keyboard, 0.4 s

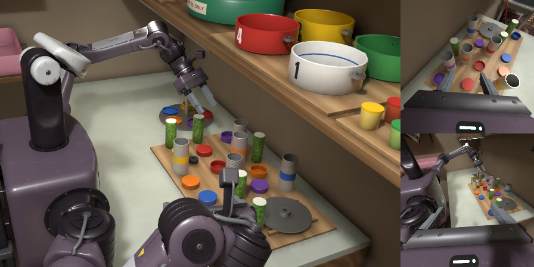R 30 500 620, -21 36 91, 98 0 22, 110. L 55 653 1311, 57 71 -41, -59 1 -81, 60. Base. Camera 827, 3 50 87, 100 -5 0

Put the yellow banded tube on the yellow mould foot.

L> a52 s96 e13
